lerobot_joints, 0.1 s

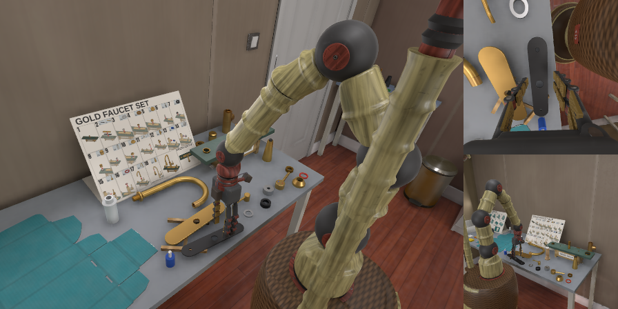R joints -11 -6 35 123 9 32 -81, 357 90 63, -8 7 -99, -99 9 8, 60. Torso joints 114. Base. Camera -109 563 818, 57 -59 -57, -67 -74 9
{"j1.pos": -11.3, "j2.pos": -6.1, "j3.pos": 34.6, "j4.pos": 123.1, "j5.pos": 9.0, "j6.pos": 32.3, "j7.pos": -81.1, "grip.pos": 45, "t1.pos": 113.9, "forward.pos": 0.0, "left.pos": 0.0, "turn_left.pos": 0.0}

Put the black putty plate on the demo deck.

{"j1.pos": -11.3, "j2.pos": -3.9, "j3.pos": 36.7, "j4.pos": 122.2, "j5.pos": 10.0, "j6.pos": 28.8, "j7.pos": -82.2, "grip.pos": 45, "t1.pos": 113.9, "forward.pos": 0.1, "left.pos": 0.0, "turn_left.pos": 0.0}
